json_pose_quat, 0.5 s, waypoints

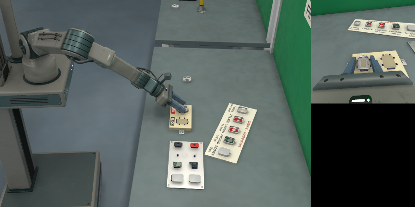R 674 -161 38, 80 -10 -60, -12 -99 0, 43. Camera 493 -1566 1101, 4 80 -60, 100 -5 0
{"arm": {"position": [0.674, -0.161, 0.038], "rotation": [0.028, 0.892, -0.054, 0.449], "gripper": 0.043}}

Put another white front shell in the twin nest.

{"arm": {"position": [0.687, -0.085, 0.071], "rotation": [0.020, 0.889, -0.040, 0.456], "gripper": 0.051}}
